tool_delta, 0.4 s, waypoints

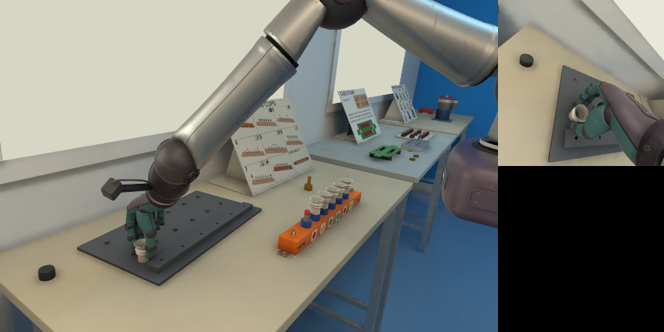R -190 380 645, 0 100 0, -64 0 77, 36, tips 15 21 124, 24 72 126, 6 73 125, -10 40 66, -21 39 60. Base. Camera 418, 2 29 96, 100 -6 0

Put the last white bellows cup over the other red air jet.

R500500500500500499487t500506500i500491500m500494500r500500499l499500499 B501500500
